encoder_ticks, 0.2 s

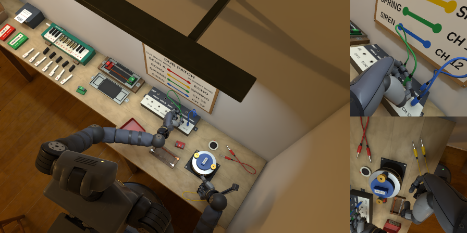R joints -22 32 27 130 64 -97 128, 357 -303 172, 47 78 -42, -17 -38 -91, 12, tips 17 27 106, 17 66 108, 7 43 74, -10 40 66, -21 40 59. L joints 36 7 -73 77 -32 -67 157, 614 -53 97, 69 -53 -49, -62 -78 -3, 0, tips 18 -36 105, 19 -57 107, 7 -45 63, -10 -42 56, -22 -42 51. Torso joints 841. Base. Camera 53 -301 1647, 32 17 -93, 51 -86 2
1800,2408,2360,3528,2780,950,3501,12,17,27,106,17,66,108,7,43,74,-10,40,66,-21,40,59,2456,2128,1214,2924,1681,1288,3836,0,18,-36,105,19,-57,107,7,-45,63,-10,-42,56,-22,-42,51,841,0,0,2048

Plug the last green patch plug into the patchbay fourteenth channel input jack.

1799,2408,2360,3528,2780,950,3501,13,17,27,106,17,66,108,7,43,74,-10,40,66,-21,40,59,2452,2127,1213,2916,1675,1293,3842,0,21,-49,99,22,-41,97,7,-45,63,-10,-43,55,-22,-42,51,841,0,0,2048
